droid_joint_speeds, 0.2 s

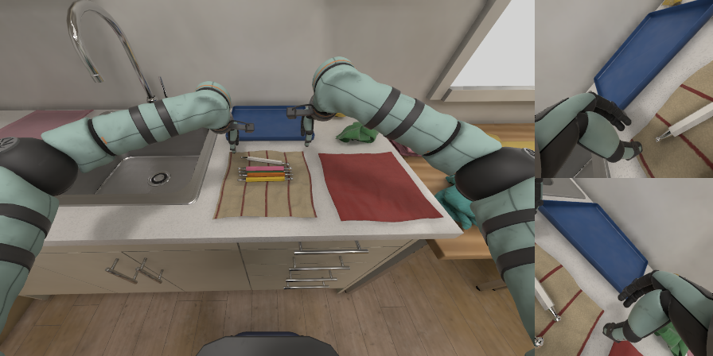R joints 90 47 -54 91 89 -105 91, 630 -112 994, -1 0 -100, 100 0 -1, 37, tips 13 15 105, 17 65 106, 4 63 105. L joints 94 47 -68 87 85 -89 90, 648 104 949, 0 0 -100, -100 -1 0, 27, tips 13 -20 105, 18 -59 105, 3 -61 105. Torso joints 178. Base. Head 0 35. Camera 191 0 1294, 68 0 -73, 0 -100 0

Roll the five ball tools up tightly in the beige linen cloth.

[-0.16, -0.23, -0.06, -0.23, -0.36, 0.25, -0.14, 0.69, 0.000, 0.041, -0.010, 0.000, -0.026, -0.005, 0.000, -0.013, -0.005, -0.03, -0.02, -0.01, -0.02, -0.05, 0.04, -0.01, 0.65, 0.000, 0.000, 0.000, 0.000, 0.000, 0.000, 0.000, 0.000, 0.000, 0.002, 0.000, 0.000, 0.00, 0.00, 0.00]
